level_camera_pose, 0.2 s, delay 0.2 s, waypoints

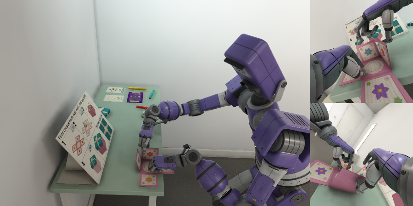R -9 755 827, -10 87 -48, -19 -49 -85, 37, tips 15 11 113, 15 82 113, 6 44 74, -10 40 66. L 28 813 765, -46 88 15, 89 44 14, 0, tips 15 -36 124, 16 -59 125, 6 -44 74, -10 -40 66. Base. Camera 1653, 2 50 87, 100 -5 0
R498689457490587452481451415037t500500500i500500500m500500500r500500500 L507703441454588515589544514000t500500500i500500500m500500500r500500500 B500500500

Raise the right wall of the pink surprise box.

R499690447485587453471450418037t501501499i501500500 L507704440454581536589544513006t499506502
